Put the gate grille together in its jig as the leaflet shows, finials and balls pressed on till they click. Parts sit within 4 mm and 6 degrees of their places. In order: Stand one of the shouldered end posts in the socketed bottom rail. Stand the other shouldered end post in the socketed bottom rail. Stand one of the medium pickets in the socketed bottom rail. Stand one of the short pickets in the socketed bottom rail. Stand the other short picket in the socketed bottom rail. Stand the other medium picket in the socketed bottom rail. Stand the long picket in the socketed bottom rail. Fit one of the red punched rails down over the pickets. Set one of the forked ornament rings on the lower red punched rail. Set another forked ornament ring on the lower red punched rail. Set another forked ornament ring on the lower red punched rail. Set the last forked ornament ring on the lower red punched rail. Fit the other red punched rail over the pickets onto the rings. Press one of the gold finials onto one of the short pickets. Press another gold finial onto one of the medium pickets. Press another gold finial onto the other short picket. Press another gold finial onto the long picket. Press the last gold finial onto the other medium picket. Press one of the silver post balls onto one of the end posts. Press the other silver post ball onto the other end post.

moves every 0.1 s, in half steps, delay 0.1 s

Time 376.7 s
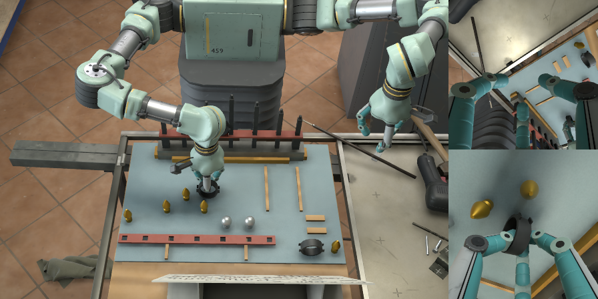C551 R486780452500600500500500600002t500487646i507503646m495502646e420709474 L589728447500600500492500400046t500531647i527484647m474484646e624678508

hold
R497484503
R497470503
R499442504
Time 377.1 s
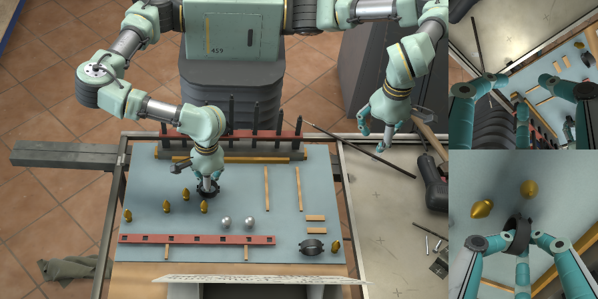C551 R486779452500600500500500600002t500487646i507503647m495502646e420708474 L589728447500600500492500400046t500531647i527484647m474484646e624678508

R500420506
R505396513
R511382521
R519374532
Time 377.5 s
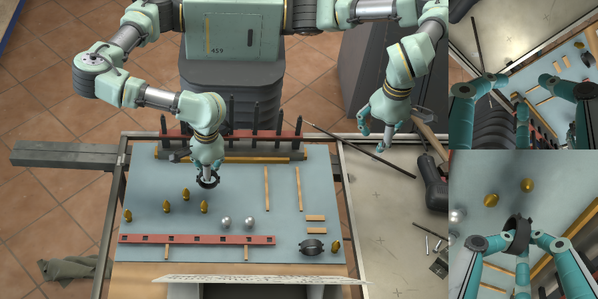C551 R487765453500600500501500600002t500487646i507503647m495502646e420699475 L589728447500600500492500400046t500531647i527484647m474484646e624678508

R527372544499500499500
R533374553499498499500
R539378561
R543384568499498499500
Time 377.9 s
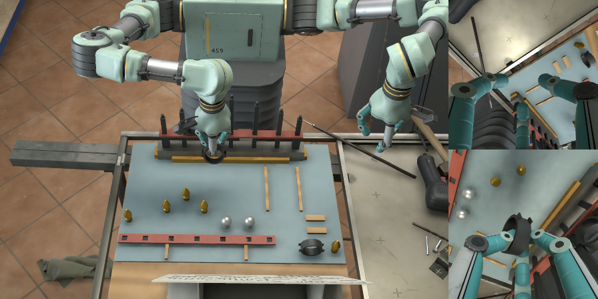C551 R492745460501600499500501600002t500487646i507503647m495502646e423686478 L589728447500600500492500400046t500531647i527484647m474484646e624678508

R546390574
R549394579500498497500
R551400583
R554412586500498497500
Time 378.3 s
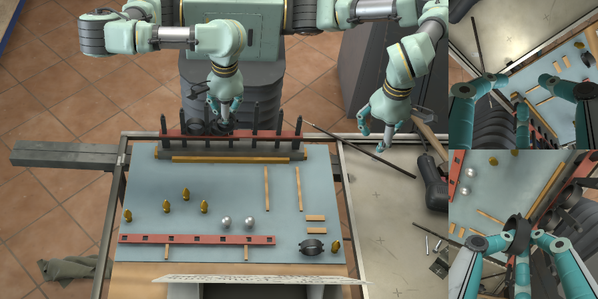C551 R500728472502600498499502600002t500487646i507503647m495502646e429675482 L589728447500600500492500400046t500531647i527484647m474484646e624678508

R555428587
R550454578507498498500
R540476562513498498500
R524496536521500498500
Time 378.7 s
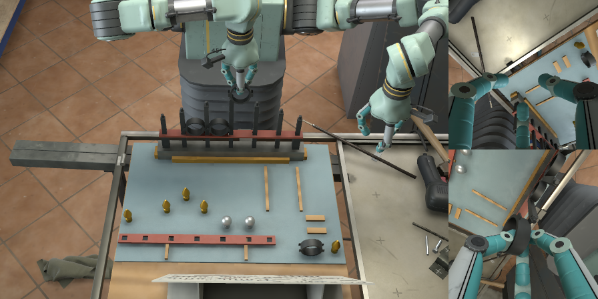C551 R509719484502600501498500600002t500487646i507503647m495502646e437669484 L589728447500600500492500400046t500531647i527484647m474484646e624678508

R512508517525500499500
R502510504527500501500
R497510500523500499500
hold
